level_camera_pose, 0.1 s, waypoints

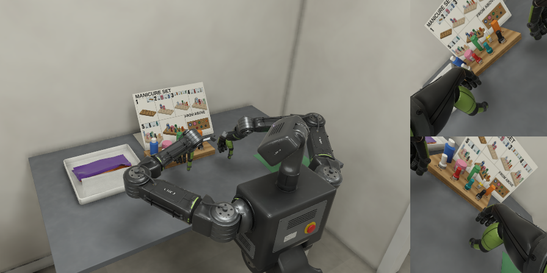R 137 869 1302, 0 100 -1, -56 1 83, 46, tips 15 16 124, 21 77 126, 4 78 126, -13 78 122, -27 80 109. L -46 868 1200, 0 100 -1, 42 0 -91, 46, tips 15 -16 125, 21 -77 125, 4 -77 125, -13 -78 121, -27 -79 109. Base. Camera 967, 2 51 86, 100 -5 0
R534717575500600499444501583046t500500500i500500500m500500500r500500500l500500500 L489717550500600499542500409046t500500500i500500500m500500500r500500500l500500500 B500500500

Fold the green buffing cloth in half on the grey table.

L488717550500600499542500409046i500499500r500501500 B487437497
